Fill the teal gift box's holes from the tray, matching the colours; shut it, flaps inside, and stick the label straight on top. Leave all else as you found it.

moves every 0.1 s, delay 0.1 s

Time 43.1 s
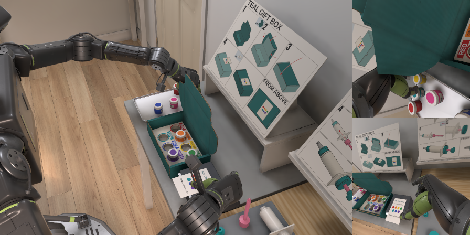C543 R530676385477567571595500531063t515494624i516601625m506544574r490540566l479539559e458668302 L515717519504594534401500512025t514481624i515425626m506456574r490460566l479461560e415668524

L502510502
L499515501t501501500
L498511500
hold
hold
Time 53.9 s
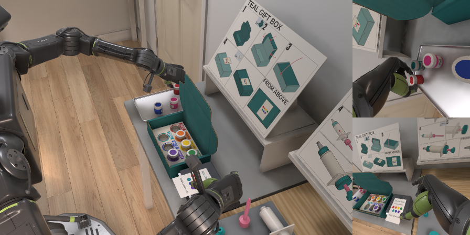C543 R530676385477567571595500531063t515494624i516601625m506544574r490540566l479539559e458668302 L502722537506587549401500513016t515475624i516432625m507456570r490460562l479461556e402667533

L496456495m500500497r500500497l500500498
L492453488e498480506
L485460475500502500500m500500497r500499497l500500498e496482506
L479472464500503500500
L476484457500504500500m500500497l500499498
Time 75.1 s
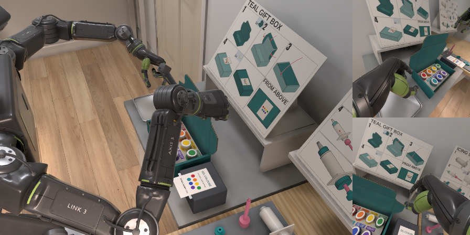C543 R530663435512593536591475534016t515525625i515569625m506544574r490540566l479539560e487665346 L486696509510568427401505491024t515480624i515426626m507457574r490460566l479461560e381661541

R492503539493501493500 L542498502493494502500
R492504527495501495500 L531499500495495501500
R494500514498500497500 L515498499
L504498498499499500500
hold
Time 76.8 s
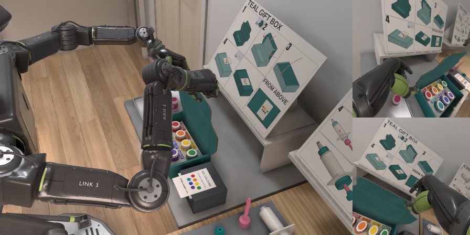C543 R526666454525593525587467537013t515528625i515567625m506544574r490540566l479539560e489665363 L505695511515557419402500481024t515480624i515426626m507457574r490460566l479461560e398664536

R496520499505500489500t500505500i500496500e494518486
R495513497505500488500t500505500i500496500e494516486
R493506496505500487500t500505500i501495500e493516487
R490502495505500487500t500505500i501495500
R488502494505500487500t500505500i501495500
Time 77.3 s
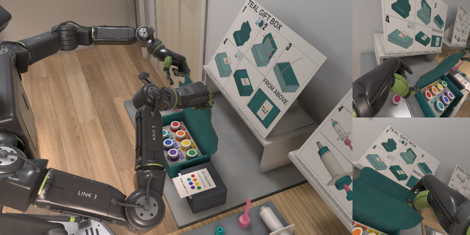C543 R524674454545583534577445533001t515536625i516561625m506544574r490540566l479539560e485675356 L505695511515557419402500481024t515480624i515426626m507457574r490460566l479461560e398663536

R486504494506500488500t500505500i500495500
R486504494506500488500t500505500i500501500
R487506494505500487500t501515494i502484494m500500499r500500499l500500498
R488507495505500486500t504530485i506469484m500500497r500500497
R490507495506500485500t506539475i509458474l501500497
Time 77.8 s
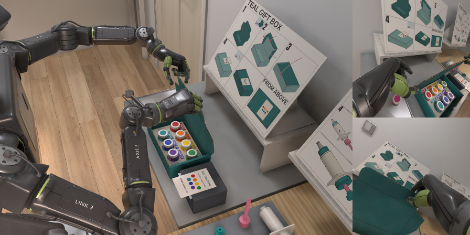C543 R518676451563566542561425526000t515542624i516558625m506544574r490540566l478539559e479684350 L505695511515557419402500481024t515480624i515426626m507457574r490460566l479461560e398664536

R492508496506500485500i509462476m500500497r500500497e489516491
R494509497506500485500m500500497r500500497l501501497e489514493
R495510497506500485500i509462475m500500497r500500497
R495511497506500485500t506535477i509461475m500500497r500500497l500500498
R496513498506500485500t506535478m500500497r500500497l500500498
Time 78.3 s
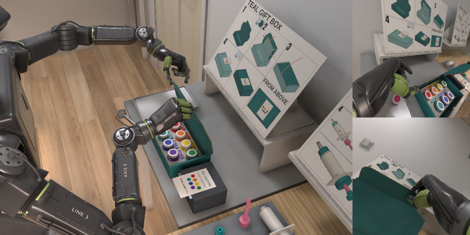C543 R514678449578541548538409516000t515545623i516557625m506544569r490540561l479540555e473693346 L505695511515557419402500481024t515480624i515426626m507457574r490460566l479461560e398664535

R497514498506500485500
R499515499506500485500t505533479i509460474m500500497r500501497l500501498
R501516500505500485500
R504517501505500486500m500500497l500501498e498506509
R508517502505500488500e501504512
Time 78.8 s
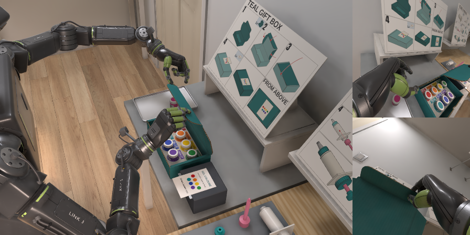C543 R512682449585510552510401504000t515547621i516558625m507544565r490541557l478541552e469698347 L505695511515557419402500481024t515480624i515426626m507457574r490460566l479461560e399664535

R511515504504501490500t505529482i510457472m500501498r499501499l500501499e501503514
R512513504502501494500t505527483
R512512504500500498500
R512512504t505526484i510455471r500502499
R511511504
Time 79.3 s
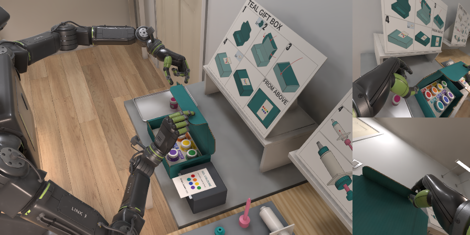C543 R517686451585494552495400497000t515549621i516560625m507545563r490542556l478542551e470698353 L505695511515557419402500481024t515480624i515426626m507457574r490460566l479461560e399664535

R509509503i509457473
hold
R502506500t505529482i509458474
hold
hold
R496499497495501509500t502516492i504476490
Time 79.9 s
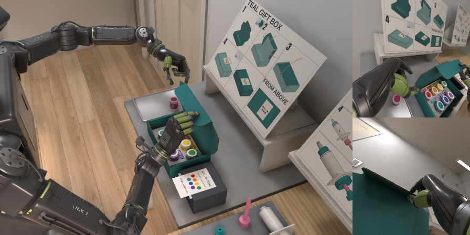C543 R520687452585494552495400497000t515548622i516559625m507545563r490543555l478542551e470698354 L505695511515557419402500481024t515480624i515426626m507457574r490460566l479461560e399664535

R491492495492501517500t501500500i500499500
R491487495492500520500t500498500i499503500
R494484497492500519500t500497500i499505500e504492489
R496481497492500518500t499484501i499510500m500500502r500499502l500499501e508488494
R495480497493500518500t500477502i500517500m500501504r500496503l501498505e510487497
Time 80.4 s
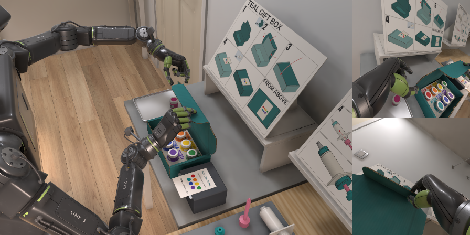C543 R516682450582526550524404510000t515544622i516564625m507545563r490543556l478542551e471695347 L505695511515557419402500481024t515480624i515426626m507457574r490460566l479461560e398664535

R491481495493500518500t500479502m500499504r500499505l500499503e511487500 L499499499
R488483493493500517500i500505500m500500506r500499504l501499505e511486500
R491491485496497515500t500494500i500497500m500500505r500500506l501499504
R495499477500495514500m500500505
R497505469502493515500m500499504r500500504l500499502
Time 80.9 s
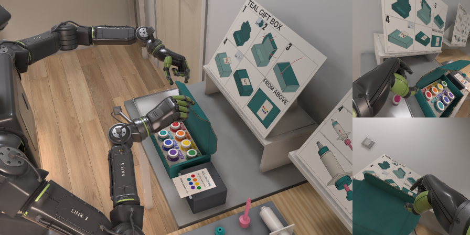C543 R512676447570553548550416521025t515521624i515577626m507545570r490541562l479540557e475689344 L505695511515557419402500481024t515480624i515426626m507457574r490460566l479461560e398664536

R498506465503492516500t500499500r500500502l500500501
R501506466504492517500l500500501
R504507470503492517500e489470456
R506508475503491517500e489469463
R509508479503491517500e490471470
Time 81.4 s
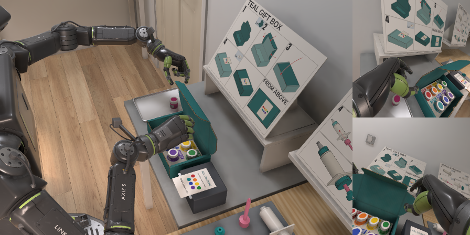C543 R511680430544569558569433527024t515520624i515574626m507544574r490540566l479539559e470678320 L505695511515557419402500481024t515480624i515426626m507457574r490460566l479461560e398664535

R510508481503492517500e492472477
R511510481503492517500
R512510482503491517500
R512509484502491517500
R511506488502493515500
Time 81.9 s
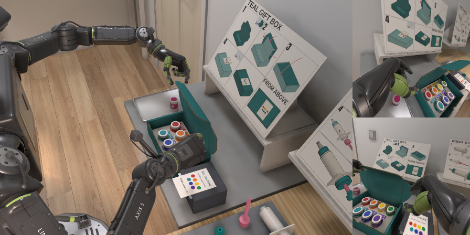C543 R517687420506574567583459538024t515520624i515574626m507544574r490540566l479539559e466660307 L505695511515557419402500481024t515480624i515426626m507457574r490460566l479461560e398664535

R509505492502495512500
R508505495502495510500
R511505498502495511500
R517506502502495512500
R521507506502494512500
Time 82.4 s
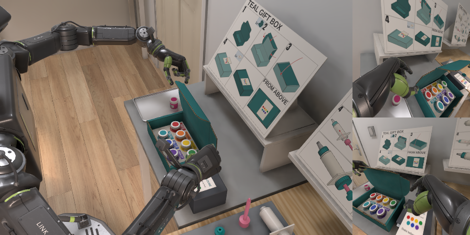C543 R523690416483571569586477545024t515520624i515574626m507544574r490540566l479539559e470656310 L505695511515557419402500481024t515480624i515426626m507457574r490460566l479461560e398664536

R527508514503492514500
R534508523503492515500
R532507524503493514500
R525505519502495511500
R513501510501497506500
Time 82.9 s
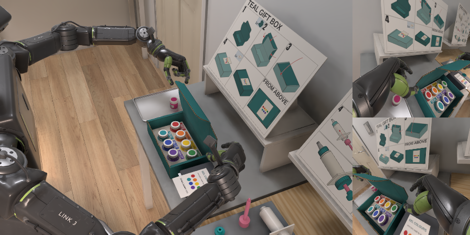C543 R538694426456559568583497556024t515520624i515574626m507544574r490540566l479539559e483666333 L505695511515557419402500481024t515480624i515426626m507457574r490460566l479461560e398664536

R503499503
hold
hold
hold
Le503504498
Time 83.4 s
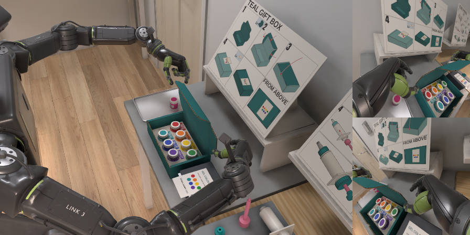C543 R540694428453557567582500558024t515520624i515574626m507544574r490540566l479539559e483666336 L505695511515557419402500481024t515480624i515426626m507457574r490460566l479461560e398664536

Le502511496
Le502517494
Le502518493
Le503517493
Le504517492
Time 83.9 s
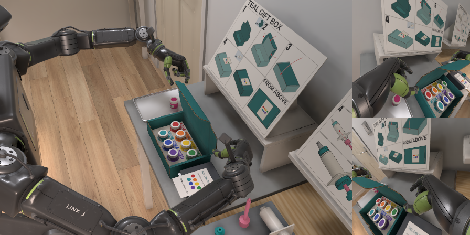C543 R540695428453557567582500558024t515520624i515574626m507544574r490540566l479539559e483666336 L505695511515557419402500481024t515480624i515426626m507457574r490460566l479461560e398672533

L499499500501500500500e504518490
Le505518489
Le506517488
Le507516488
R498499503 L501499495500500499500e506514489
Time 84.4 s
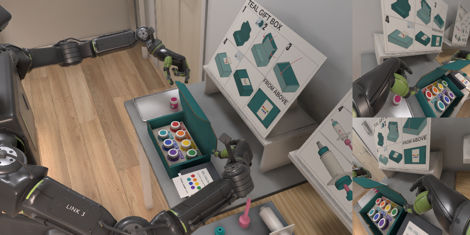C543 R540695428453557567582500558024t515520624i515574626m507544574r490540566l479539559e483666336 L505695511515558420402500481024t515480624i515426626m507457574r490460566l479461560e401681527

R494498511501501498500 L503499486501500498500e504511492
R490498520 L506498477501500498500
R488500528 L510500471
R487500531500501499500 L513501469500498499500
R489500528500504499500 L512499472500495499500
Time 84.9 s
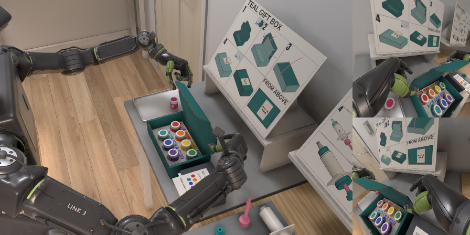C543 R536695438454558568582498557024t515520624i515574626m507544574r490540566l479539559e484667339 L509695500517558420402502481024t515480624i515426626m507457574r490460566l479461560e404686523

R491499522500508500500 L508499478500492500500
R494498515500512500500 L505498485500489500500
R497499508500513500500 L503499492500488500500
R499499502500513500500 L501499498499487499500
R501499500500513500500 L500499500499487499500
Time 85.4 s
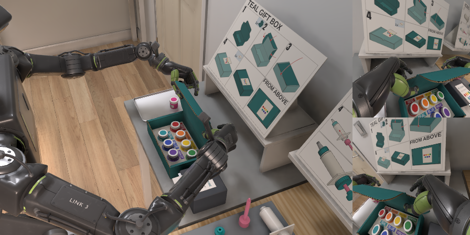C543 R533695447468558575591498541024t515520624i515574626m507544574r490540566l479539559e486660338 L514695492531558425407503463024t515480624i515426626m507457574r490460566l479461560e401688523

R500498499500512500500 L499499500500489500500
R497499499501510500500 L498498500500490500500
R497499499501510500500 L497499500500490500500
R498499499500510500500 L497499500500490500500e496505498
R498499498500513500500e492530498 L497499499499488500500
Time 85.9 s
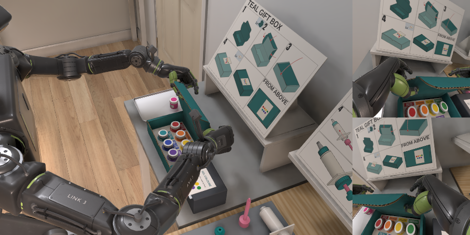C543 R534695447483557580598497522026t515518624i515574626m507544574r490541566l479539559e485660335 L514695492546558433417503445025t514482624i515426626m507457574r490460566l479461560e398691522

R497499498501517500500 L496500499499484500500t501499500
R496499498501519500500t501502500r500499501 L495499498500481499500t501498500r500500501
R495499499501520500500t502503500 L495499497500480499500
R495499500501520500500t502504500 L496499496499480500500r500501501
R494499501500520500500 L496499496499480500500t502497500
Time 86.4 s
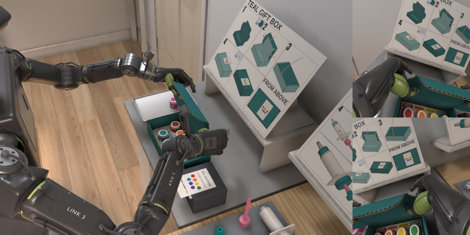C543 R533695446509557582600498490027t514517624i515574626m507544574r490541566l479539560e481675337 L513695493565557450438503422026t514482624i515426626m507457574r490459566l479461560e397700514

R493499501500520500500t503504500e501514520 L496499495500480500500t502497500
R493498502501520500500t503504500e502512523 L496500494500480500500
R494499503501516500500r500499499 L497500494499485499500
R496499503t504503500 L498500496500493500500t503498500r500501499
R497499502 L499500497500498500500r500500499
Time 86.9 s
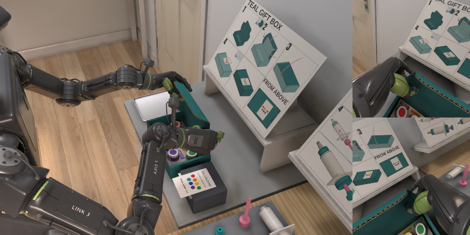C543 R532695445534556576592498461025t513519624i515574626m507544574r490540567l479539560e481680345 L512695492578556471464502407025t514481624i515426626m507456574r490460567l479461560e401706504

Rm499499501 L500499498500499500500t503498500
Rt505502500 Lm499501501
hold
R500500499499497500500t505489500i499511500 L499500501500503500500t504511500i500489500
R503500494499492500500t505474500i499523500m500498500 L498500506500509500500t504526500i500477500
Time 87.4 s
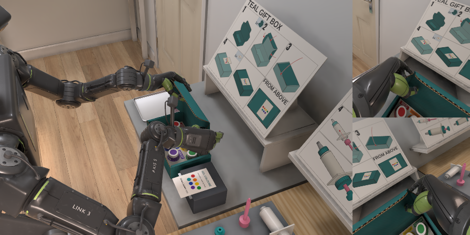C543 R532695445534556576592498460025t515520624i515575626m506544575r490540566l479539559e481680344 L511695492578556472466502406025t514480624i515426626m506456574r490460566l479461560e400706504

R504500489499487501500t504468498i500521500 L495499510500514501500t504532498i500478500m500501500e486488527
R501499486498483503500t499480498i501515499m500500499r500501500 L490498512500517503500t499519499i500485499
R497496484498482504500t496495499i500506499 L487496510499518504500t497505499
R493494484499482504500t496503501 L485493507498518504500t497497501
R490493487499482505500i500501500 L484492503498518504500
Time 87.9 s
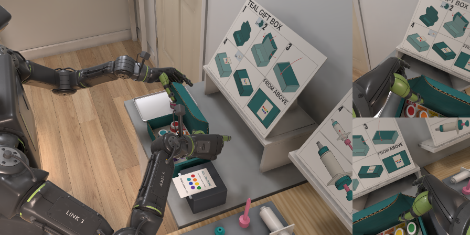C543 R531694439510559580599502487066t516491624i515600625m506543574r490540566l479539560e479671329 L507695496565559451440499420065t516509624i515400625m506457575r490460566l479461560e392698519

R489493490499481505500e499473482 L485493499497518504500
R488494494499481505500e501474488 L487495497497518504500
R489495496500482505500e502479494 L489496496497519504500
R490497500500483505500 L493496494496517504500
R493497503499486506500 L497496492496514505500
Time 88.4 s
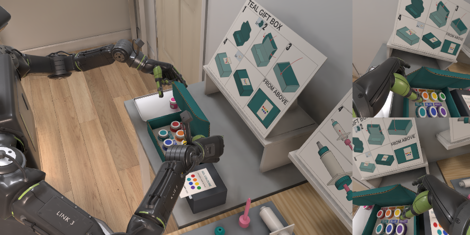C543 R525692435480559578598510518064t515493625i515601625m506543574r490540566l479539560e479661324 L499693495542559432419491442063t515507625i515400625m506457575r490460566l479461560e388690527

R493497508499491507500 L500498490496509506500
R493498511498497507500 L503499487497503506500
R493499514497502506500m501500501 L505499486498498506500m501499500
R493500515496505506500 L506499486498495507500
R492501516496504506500m501501502 L506501483498496507500
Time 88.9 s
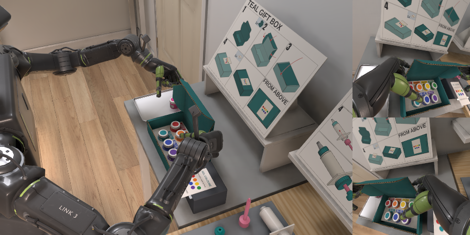C543 R522691439465558573594523527065t515493625i514603624m506543573r490540566l479539560e482658329 L500691489528558424415478452065t515507625i513397624m506457573r490460566l479461560e395687526

R491501517497501506500i501494502m500501502 L506502481498499507500i503505502
R491501516498499505500i501492503 L505501483498500505500i503508503
R492501511500499501500 L502500488500500500500m499500502
R492501506e502499504 L499500491
R493500503500500499500i501497501 L498500495
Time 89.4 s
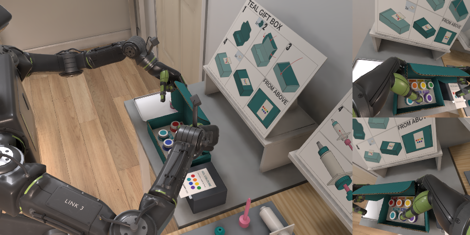C543 R519692445463558572592530524064t515493625i515600626m507544574r490540566l479539560e485657334 L503692483526559423418471450063t515507625i516400626m506457574r490460566l479461560e400687524

R496499503500500499500
R497499503m499500502 Li499502501
Lm500499501
Ri500499500 Li499502501
R494502501501500496500 L496502496502501496500
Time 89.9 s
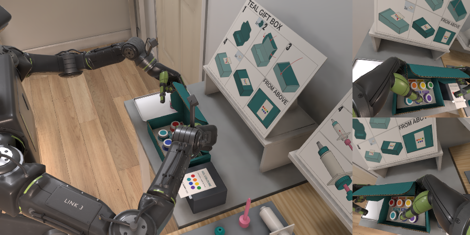C543 R519692445464559572593529523063t515493625i516599626m506543575r490540566l479539560e485657333 L502692483526559423419471450063t515507625i515401626m506457574r490460566l479461560e400687524

R489507499503500490500i499500499m500501501 L491507494505501490500
R484510498504499486500i499501499 L488510492506501487500
R482511498504499485500i499502498 L487511492506501486500i500499500
R483513498504499486500i499503498 L488511492507501486500i500498500
R485514498505499487500i499505497 L489512493507501487500
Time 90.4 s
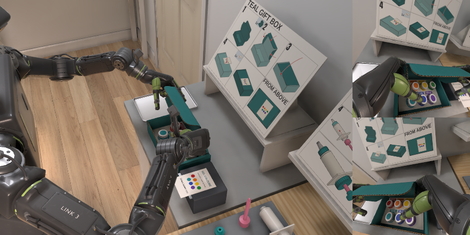C543 R514695443477561576597507524062t515493625i515597626m506544575r490540566l479539560e481661328 L498697481537560429415493449063t515507625i515401626m506456574r490460566l479461560e391692524

R486514499505500487500i499507497 L489513493506501487500
R486514499504500487500i499508496 L490514493506500487500
R488514499504500487500i500508496m500500501 L491514494506500487500i499499499
R489514499505499487500i500508496 L492514495506500488500m500500502
R490514499505499487500i500507496 L492515495506500488500i499498499
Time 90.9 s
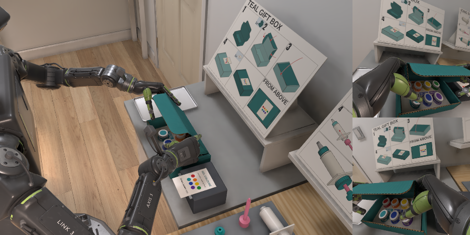C543 R509703441493558581595478524065t515493625i515603625m506544575r490540566l479539560e471679323 L493704479553558438417523449063t515507625i515401626m506456574r490460566l479461560e376701520

R491514499504500487500i500507496m501500500 L493516495506500489500
R494511498503501491500i500502499m501500500e483521499 L494513498504500492500m500500501
R499506495502500496500i500497501m500501500 L495508503i499497498
R501496493499498498500i500496501m499500500 L496504505500500499500i499496498
R499485492495494498500i500498501 Li499496498
